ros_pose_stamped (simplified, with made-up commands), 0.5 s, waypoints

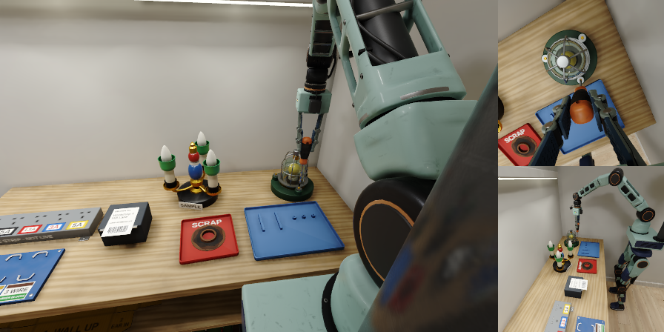R 604 -116 237, 0 -1 -100, -20 -98 1, 31. Base. Camera -87 187 580, 85 -13 -51, -14 -99 2
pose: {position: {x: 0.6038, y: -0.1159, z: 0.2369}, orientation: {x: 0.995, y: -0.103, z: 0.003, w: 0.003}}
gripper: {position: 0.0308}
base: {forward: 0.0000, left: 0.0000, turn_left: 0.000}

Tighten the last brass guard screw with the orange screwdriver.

pose: {position: {x: 0.6041, y: -0.1139, z: 0.2371}, orientation: {x: 0.885, y: 0.465, z: 0.001, w: 0.003}}
gripper: {position: 0.0003}
base: {forward: 0.0000, left: 0.0001, turn_left: 0.000}
